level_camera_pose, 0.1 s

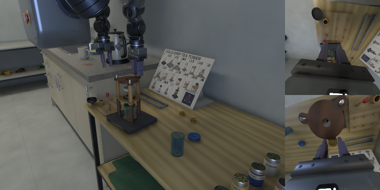R -30 303 1024, 0 100 0, -54 0 84, 34. L -202 306 1200, 8 98 -15, 88 0 47, 28. Base. Camera 1312, -1 38 93, 100 2 0
R492576506500600500446500584034 L450576550508598485588500547028 B500500500

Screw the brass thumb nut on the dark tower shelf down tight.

R492576506500600500445500583023
